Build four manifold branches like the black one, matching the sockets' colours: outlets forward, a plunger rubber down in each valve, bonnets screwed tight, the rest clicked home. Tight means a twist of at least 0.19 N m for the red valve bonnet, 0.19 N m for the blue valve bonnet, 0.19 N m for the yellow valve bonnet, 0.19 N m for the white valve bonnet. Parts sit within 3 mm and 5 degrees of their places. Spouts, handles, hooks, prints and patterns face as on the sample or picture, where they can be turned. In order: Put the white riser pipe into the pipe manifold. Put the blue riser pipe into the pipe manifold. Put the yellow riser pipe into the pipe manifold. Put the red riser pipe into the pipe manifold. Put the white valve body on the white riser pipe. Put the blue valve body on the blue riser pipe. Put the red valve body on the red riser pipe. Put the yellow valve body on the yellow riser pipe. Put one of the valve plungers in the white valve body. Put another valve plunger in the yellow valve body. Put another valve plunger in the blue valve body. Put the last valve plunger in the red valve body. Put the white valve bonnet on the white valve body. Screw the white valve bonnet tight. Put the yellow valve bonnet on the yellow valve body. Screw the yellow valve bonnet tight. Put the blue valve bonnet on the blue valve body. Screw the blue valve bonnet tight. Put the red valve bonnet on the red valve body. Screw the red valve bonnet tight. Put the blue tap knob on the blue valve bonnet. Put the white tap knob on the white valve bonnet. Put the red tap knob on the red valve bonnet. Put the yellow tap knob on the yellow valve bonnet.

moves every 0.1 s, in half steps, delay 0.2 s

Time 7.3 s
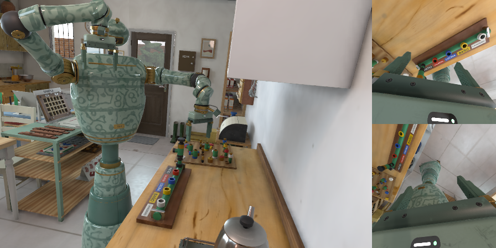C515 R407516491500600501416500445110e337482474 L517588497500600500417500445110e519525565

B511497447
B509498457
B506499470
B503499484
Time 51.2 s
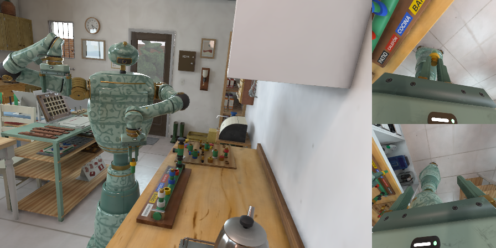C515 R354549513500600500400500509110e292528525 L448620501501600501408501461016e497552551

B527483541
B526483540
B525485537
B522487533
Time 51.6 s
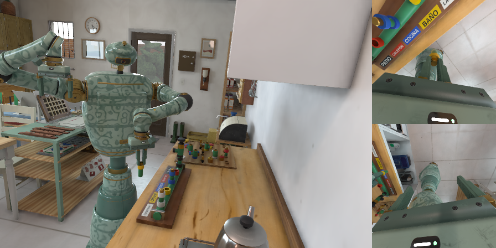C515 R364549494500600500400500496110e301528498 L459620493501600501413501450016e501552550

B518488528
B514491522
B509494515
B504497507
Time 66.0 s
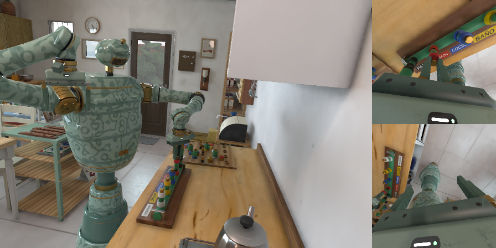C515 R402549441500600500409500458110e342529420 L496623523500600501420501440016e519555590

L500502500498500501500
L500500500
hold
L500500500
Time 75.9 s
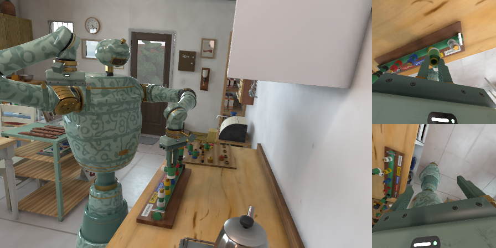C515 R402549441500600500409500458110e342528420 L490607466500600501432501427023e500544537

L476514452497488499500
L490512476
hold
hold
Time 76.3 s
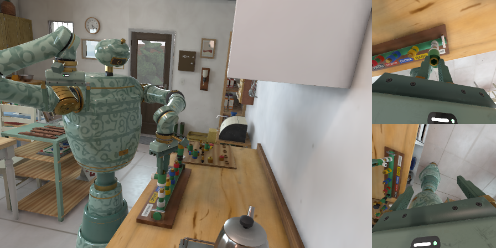C515 R402549441500600500409500458110e342528420 L484608454501600501439501421023e488547526

hold
hold
hold
L500510500
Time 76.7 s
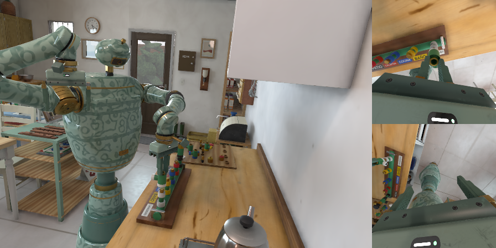C515 R402549441500600500409500458110e342529420 L484608454501600500439501421023e488547526

L502520499
L502520499
L502514499
L499508503
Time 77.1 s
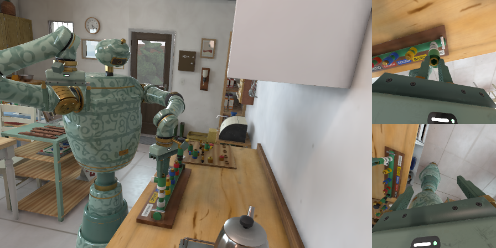C515 R402549441500600500409500458110e342529420 L484612454500600501439501421023e488549526

L498504501
hold
hold
L498512501
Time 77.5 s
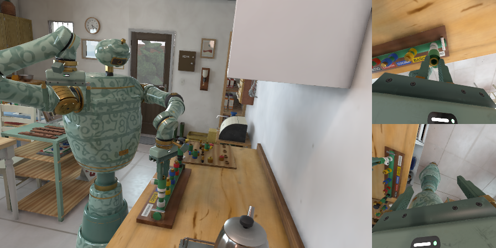C515 R402549441500600500409500458110e342529420 L485613454501600501439501421023e488550525

L498524501
L500530500
L500534500
L500536500
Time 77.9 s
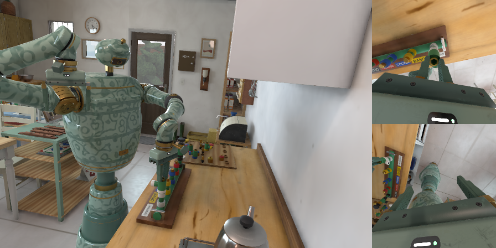C515 R402548442500600500409500458110e342528420 L484615454501600500439501421023e488551525

hold
hold
hold
L498514501
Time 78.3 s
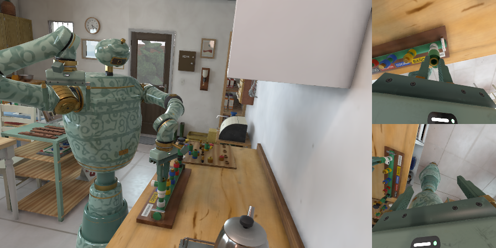C515 R402549442500600500409500458110e342529420 L485615454501600500439500421023e488552525

L498498501
L497494499
hold
hold
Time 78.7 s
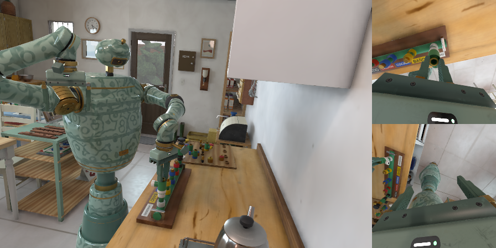C515 R402549441500600500409500458110e342529420 L485615454500600500439500421023e488551526

hold
L497494499500502500517
hold
hold
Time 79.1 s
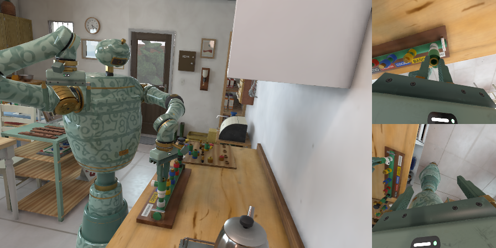C515 R402549441500600500409500458110e342528420 L485615454500600500439500421025e488551526

hold
L501496502
L501476502
L503458507
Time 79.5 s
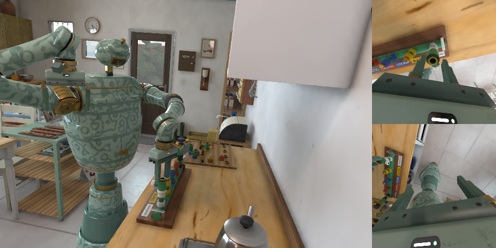C515 R402549441500600500409500458110e342529420 L484614454500600500438501421040e488551526

L516470533
L528496562
L539510585
L543512595
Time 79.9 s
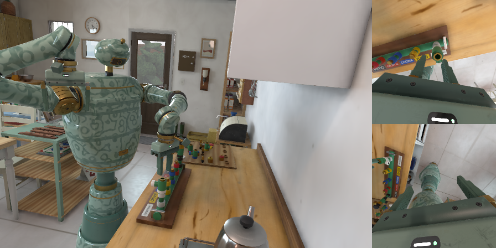C515 R402549441500600500409500458110e342529420 L487609461501600500438501421040e496547532

L542510597
L542510597503500501500
L542512597
L542512597
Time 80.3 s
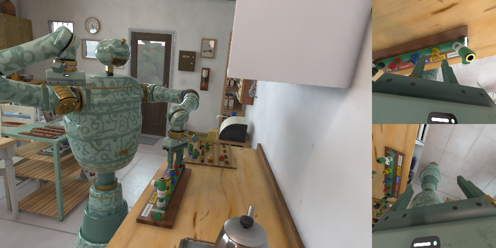C515 R402549441500600500409500458110e342529420 L497611481501600500438500421040e510546552

L541512600
L539512601
L537512601
L535512600
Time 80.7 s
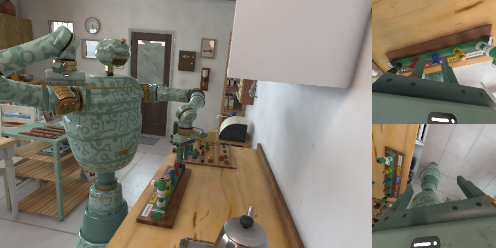C515 R402549441500600500409500458110e342529420 L506614503500600500438500421040e518547573

L533512601
L532514604
L529512603
L527512603
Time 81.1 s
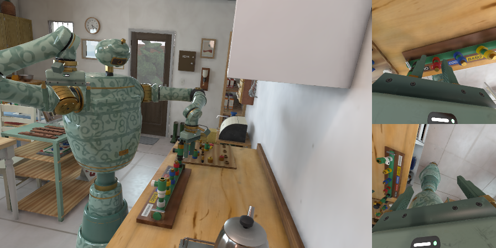C515 R402549441500600500409500458110e342529420 L513616525500600500438500421040e519548596

L525512602
L523512603
L520512602
L517512603
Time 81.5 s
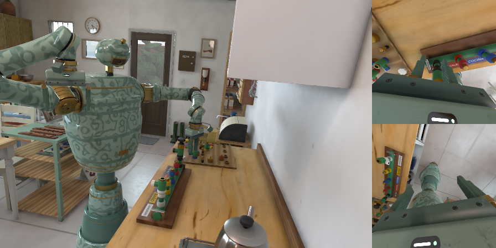C515 R402549441500600500409500458110e342529420 L518619548500600500438500421040e514550618

L514510602
L514510602
L512510603
L510512604
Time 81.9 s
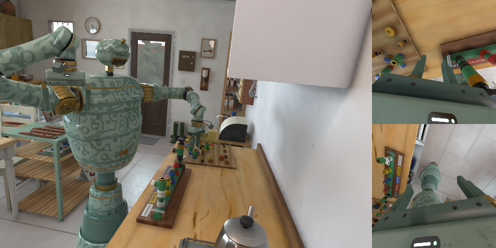C515 R402549441500600500409500458110e342529420 L522621570500600500438500421040e502552638

L512512603
L511516601
L511532595
L510546582
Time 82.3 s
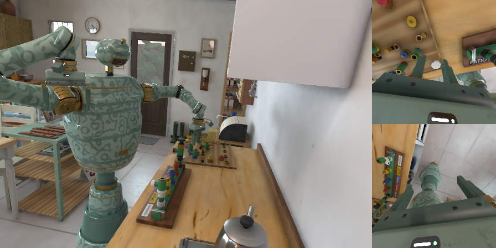C515 R402549441500600500409500458110e342529420 L524624593500600501438500422040e487551652

L506552556
L502550527
L501530508
hold
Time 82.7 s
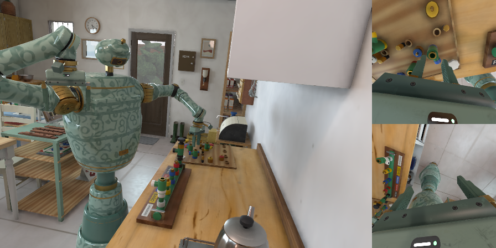C515 R402549441500600500409500458110e342529420 L526635606500600501438500422040e482551655

L500500500
hold
hold
L500508500
